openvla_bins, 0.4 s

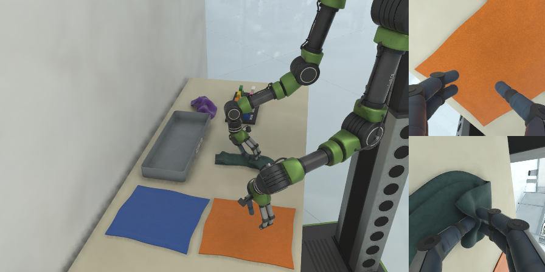R 228 94 1725, 63 78 -1, 51 -42 -75, 0, tips 0 -10 145, 12 7 148, -12 6 147. L 182 278 1310, 4 83 55, -51 -46 73, 52, tips 0 35 145, 12 -34 147, -12 -34 147. Base. Camera 1080, -4 -83 -55

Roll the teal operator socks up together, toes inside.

129 127 131 128 128 128 42 128 113 132 128 145 130 128 143 130 128 128 128 128 128 128 104 128 128 128 128 128 128 128 128 128 128 128 128
